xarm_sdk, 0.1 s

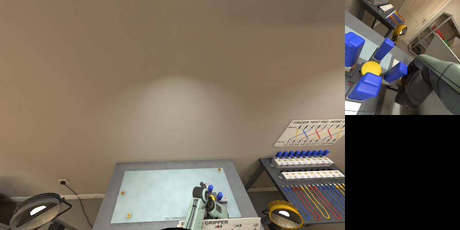R 370 -244 110, -13 2 -99, -18 -98 0, 12, tips 22 33 129, 24 76 131, 8 53 89, -13 49 79. Base. Camera 117 6 1071, 80 5 -60, 7 -100 0
arm.set_servo_cartesian([370.3, -244.3, 110.4, 179.8, 7.9, -10.4])
arm.set_gripper_position(88)
arm.move_thumb(21.7, 33.5, 128.9)
arm.move_index(23.7, 75.7, 131.1)
arm.move_middle(8.4, 53.3, 89.3)
arm.move_ring(-13.4, 49.4, 79.1)
base.move(0.0, 0.0, 0.0)

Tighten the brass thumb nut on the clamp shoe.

arm.set_servo_cartesian([370.5, -244.6, 110.5, 179.8, 7.9, -10.4])
arm.set_gripper_position(99)
arm.move_thumb(15.7, 32.5, 128.9)
arm.move_index(30.7, 76.7, 131.2)
arm.move_middle(8.4, 53.4, 89.4)
arm.move_ring(-13.4, 49.4, 78.4)
base.move(0.1, 0.0, 0.0)
